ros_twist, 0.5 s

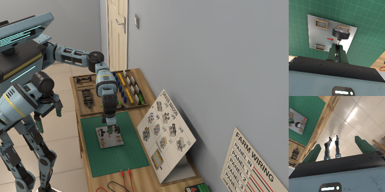R 459 -196 330, 0 0 -100, 0 -100 0, 110. L 573 114 70, -1 0 -100, 68 -73 -1, 10. Base. Camera 1216 -944 1220, -32 74 -59, 91 42 5

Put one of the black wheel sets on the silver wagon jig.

right_twist: {linear: {x: 0.000, y: 0.000, z: 0.000}, angular: {x: 0.00, y: 0.00, z: 0.00}}
right_gripper: {position: 0.110}
left_twist: {linear: {x: 0.011, y: -0.010, z: -0.013}, angular: {x: 0.00, y: 0.00, z: 0.00}}
left_gripper: {position: 0.000}
cmd_vel: {linear: {x: 0.000, y: 0.000}, angular: {z: 0.000}}
